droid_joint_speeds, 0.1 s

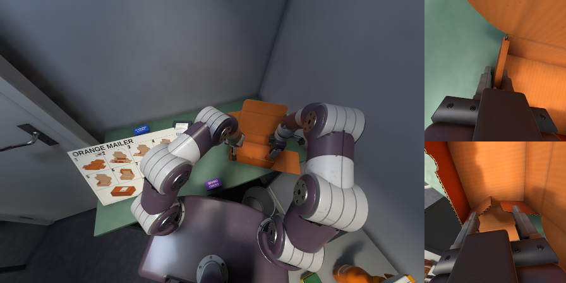R joints 5 25 32 84 0 37 -93, 481 -224 867, 3 -1 -100, 100 -2 4, 69. L joints -30 31 43 77 -80 18 105, 524 -5 813, 51 5 -86, 0 -100 -6, 19. Torso joints 654. Base. Head 12 54. Camera 9 15 1520, 57 12 -81, 20 -98 0

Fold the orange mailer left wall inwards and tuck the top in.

[0.00, 0.00, 0.00, 0.01, 0.00, 0.00, 0.00, 0.26, 0.00, -0.05, -0.09, 0.10, 0.10, 0.01, -0.11, 0.67, 0.001, 0.000, 0.000, 0.00, 0.00, 0.00]
